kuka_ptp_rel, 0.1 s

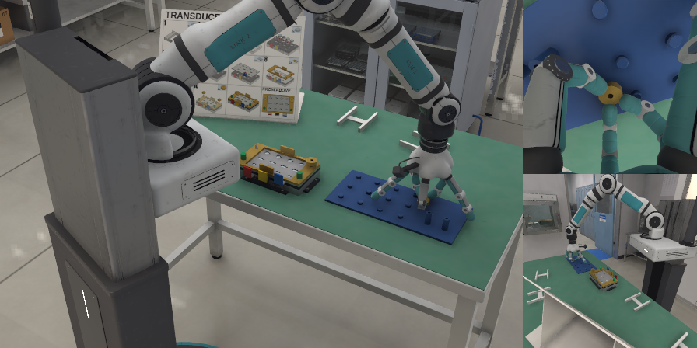R joints 26 50 91 0 39 -56, 585 -254 15, 0 0 -100, 87 50 0, 22, tips 0 -19 132, 108 -35 133, 11 15 132, -11 15 132, -108 -35 133. Torso joints 715. Base. Camera -474 -977 919, 52 65 -56, 78 -63 -1

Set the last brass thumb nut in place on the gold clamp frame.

GRIP(6.5)
SET_index({index_x -2.1, index_y 0.7, index_z 1.8})
SET_little({little_x 1.9, little_y 0.6, little_z 1.6})
